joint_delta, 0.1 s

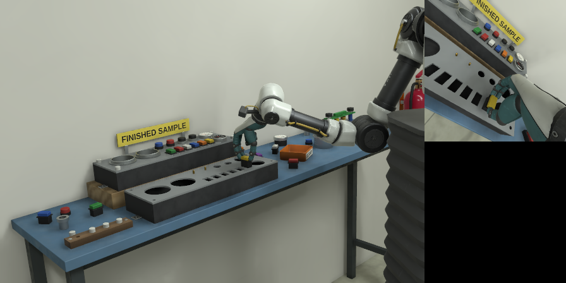R joints 19 6 94 -23 -90 49, 499 -353 98, 0 0 -100, 57 -82 0, 27, tips 15 27 124, 24 68 125, 6 69 125, -10 42 56, -22 42 51. Torso joints 442. Base. Camera 728 1154 535, -8 -97 -24, -99 10 -6

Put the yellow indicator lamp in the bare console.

R493498487499519509485t502518495i499490498m500490497r500500500l501499501
